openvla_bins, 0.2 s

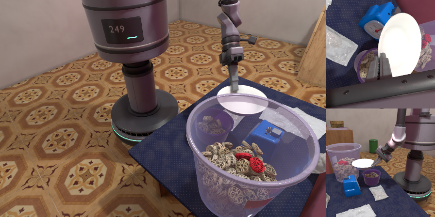R 277 -81 754, 9 100 3, 0 3 -100, 2. Camera 654, -7 -76 -65

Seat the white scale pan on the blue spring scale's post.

149 132 110 126 107 110 0
